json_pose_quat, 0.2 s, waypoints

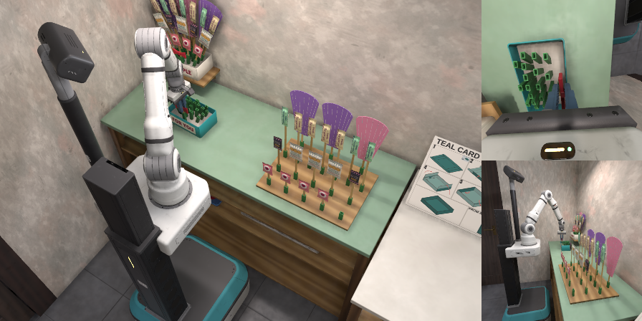R 452 247 134, 1 -1 -100, -100 8 -1, 11. Base. Camera -595 -819 1566, 50 37 -78, 54 -84 -5
{"arm": {"position": [0.452, 0.247, 0.134], "rotation": [0.000, 0.679, -0.734, 0.009], "gripper": 0.011}, "base": [0.000, 0.000, 0.000]}

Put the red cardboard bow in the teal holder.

{"arm": {"position": [0.453, 0.246, 0.128], "rotation": [0.002, 0.679, -0.734, 0.011], "gripper": 0.007}, "base": [0.000, 0.000, 0.001]}
